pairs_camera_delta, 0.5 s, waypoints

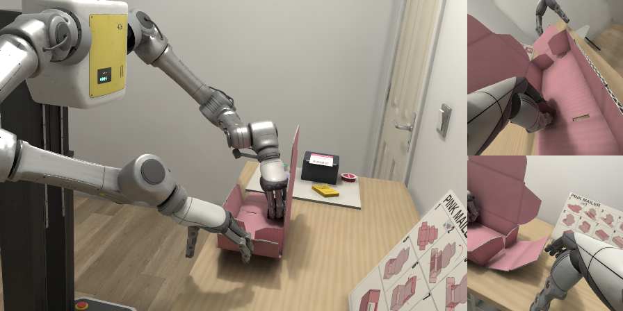R -32 199 1020, 15 84 53, 98 -5 -19, 104, tips 9 -10 133, 25 113 134, 6 113 135, -11 113 131. L 113 160 1343, 13 96 23, -16 -21 96, 0, tips 18 -45 133, 24 -58 136, 7 -58 135, -11 -57 131. Base. Camera 559, 9 -95 -30

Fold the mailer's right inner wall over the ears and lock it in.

R: position x=+19 y=-41 z=+66 rotation rx=-0.2 ry=+2.6 rz=-4.7 thumb thumb_x=+0 thumb_y=+1 thumb_z=+0 index index_x=+0 index_y=-1 index_z=+1 middle middle_x=+0 middle_y=+0 middle_z=-1 ring ring_x=+0 ring_y=+0 ring_z=+0 | L: position x=-1 y=+13 z=+7 rotation rx=+0.9 ry=-0.3 rz=+0.4 grip=+1 thumb thumb_x=+2 thumb_y=-21 thumb_z=-9 index index_x=-1 index_y=+15 index_z=-6 middle middle_x=-1 middle_y=+7 middle_z=-3 ring ring_x=+0 ring_y=+3 ring_z=-1 | base forward=+0 left=+0 turn_left=+0.0
